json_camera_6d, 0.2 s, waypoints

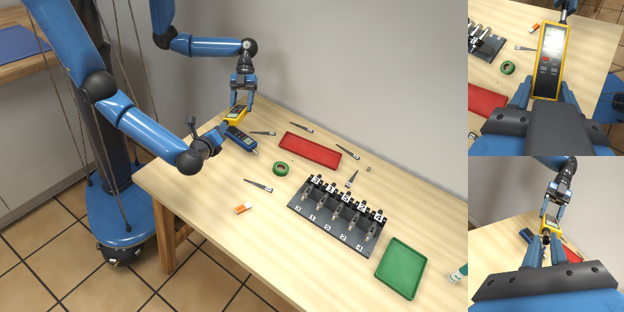R -45 -91 1005, 34 -48 81, 75 -38 -54, 20. L 26 -180 1141, -12 99 2, -94 -12 32, 55. Base. Camera 855, 11 -69 -71
{"right": {"position": [-0.045, -0.091, 1.005], "rotation": [-0.564, -0.793, -0.232, 0.753, -0.379, -0.538], "gripper": 0.020}, "left": {"position": [0.026, -0.180, 1.141], "rotation": [-0.317, -0.018, -0.948, -0.941, -0.118, 0.317], "gripper": 0.055}, "base": [0.000, 0.000, 0.000]}

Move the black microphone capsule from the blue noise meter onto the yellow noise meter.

{"right": {"position": [-0.045, -0.090, 1.005], "rotation": [-0.940, -0.204, 0.273, 0.033, -0.852, -0.522], "gripper": 0.020}, "left": {"position": [0.026, -0.180, 1.141], "rotation": [-0.316, -0.017, -0.949, -0.941, -0.123, 0.315], "gripper": 0.045}, "base": [0.000, 0.000, 0.000]}
